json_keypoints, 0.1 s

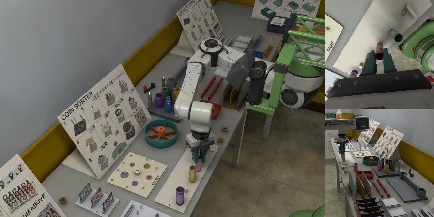R 603 232 80, 0 0 -100, -62 -79 0, 20. Base. Camera 274 1164 1098, 36 -70 -62, -89 -45 -1
{"arm": {"points": [603.0, 232.8, 200.1, 615.7, 248.2, 80.1, 590.9, 216.6, 80.1]}, "base": [0.0, 0.0, 0.000]}

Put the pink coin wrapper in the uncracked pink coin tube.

{"arm": {"points": [602.9, 232.8, 203.7, 614.0, 245.9, 83.7, 592.8, 218.9, 83.7]}, "base": [0.2, -0.2, 0.000]}
